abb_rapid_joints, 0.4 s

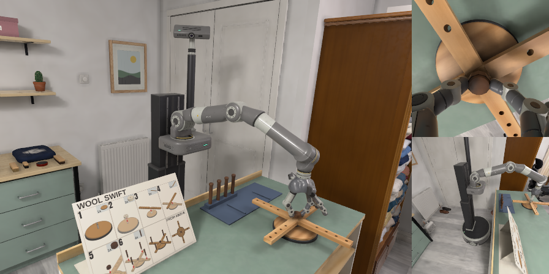R joints -7 69 -4 46 -18 77 -75, 806 68 93, 0 0 -100, 54 84 0, 29, tips 0 -30 175, 30 118 163, 0 23 177, -30 117 163. Torso joints 852. Base. Camera 1265 -997 710, -69 68 -25, 70 72 4
MoveAbsJ [-6.6,68.9,-3.6,46.1,-17.8,76.7,-75.5], vmax, fine, tool0;
g_MoveTo 29.4;
Set_thumb [0.0,-29.9,175.4];
Set_index [30.3,117.8,162.8];
Set_middle [0.0,22.8,177.4];
Set_ring [-30.3,116.8,163.3];
Set_torso [852.1];
Set_base [0.0,0.0,0.0];

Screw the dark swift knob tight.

MoveAbsJ [-9.8,69.4,-11.9,46.0,-9.6,77.3,-31.7], vmax, fine, tool0;
g_MoveTo 14.6;
Set_thumb [0.0,-11.1,169.5];
Set_index [30.3,105.1,171.4];
Set_middle [0.0,-5.2,165.8];
Set_ring [-30.3,104.2,171.7];
